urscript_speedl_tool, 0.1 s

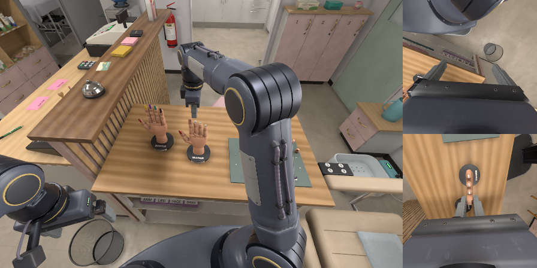R -25 457 501, 0 100 0, -6 0 -100, 16. L -273 446 103, 0 100 0, -96 0 -27, 110. Camera 738, 0 76 65, 100 0 0

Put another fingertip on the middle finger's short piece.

speedl(in_tool([0.002, -0.009, 0.057, 0.00, 0.00, 0.00]), a=5) # right
rq_move(255) # right
speedl(in_tool([0.000, 0.000, 0.000, 0.00, 0.00, 0.00]), a=5) # left
rq_move(0) # left
